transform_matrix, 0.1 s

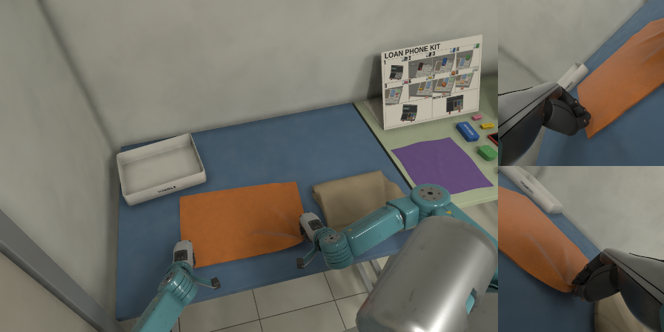R 514 0 846, 26 -3 -97, 96 -9 26, 0, tips 13 37 125, 21 51 125, 5 53 125. L 550 351 847, 26 -3 -97, -96 10 -26, 0, tips 15 -45 122, 23 -52 126, 4 -45 123. Base. Camera 32 289 1781, 64 -17 -75, -32 -95 -6
right matrix: 0.098 0.962 0.256 0.514 0.995 -0.095 -0.026 0.000 -0.001 0.257 -0.966 0.846; gripper: 0.000; thumb: 0.013 0.037 0.125; index: 0.021 0.051 0.125; middle: 0.005 0.053 0.125
left matrix: -0.101 -0.962 0.255 0.550 -0.995 0.097 -0.029 0.351 0.003 -0.257 -0.966 0.847; gripper: 0.000; thumb: 0.015 -0.045 0.122; index: 0.023 -0.052 0.126; middle: 0.004 -0.045 0.123
base: 0.000 0.000 0.000

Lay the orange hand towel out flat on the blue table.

right matrix: 0.098 0.962 0.255 0.509 0.995 -0.095 -0.026 -0.001 -0.001 0.256 -0.967 0.840; thumb: 0.021 0.078 0.103; index: 0.019 0.025 0.111; middle: 0.005 0.039 0.118
left thumb: 0.013 -0.043 0.122; index: 0.022 -0.051 0.126; middle: 0.003 -0.050 0.126
